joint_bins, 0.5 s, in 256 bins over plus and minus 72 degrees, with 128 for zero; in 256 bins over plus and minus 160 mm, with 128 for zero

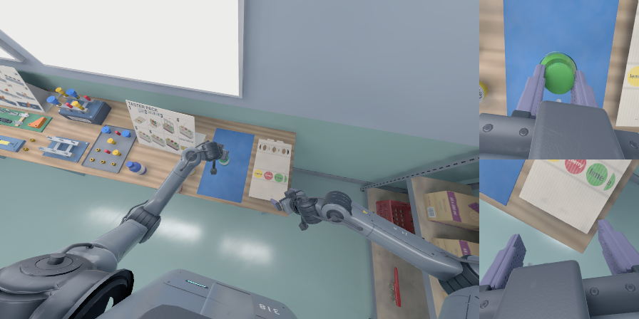R joints 54 53 -93 121 -45 -39 94, 367 -148 230, 28 25 -93, 67 -74 0, 94. L joints 8 16 -17 92 -38 -70 54, 515 196 178, 37 -2 -93, -5 -100 0, 35. Torso joints 683. Base. Head 15 69. Camera 214 15 970, 35 10 -93, 27 -96 0

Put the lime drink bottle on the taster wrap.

128 128 128 128 128 128 128 255 141 119 103 118 131 128 124 0 127 128 128 128 128 128
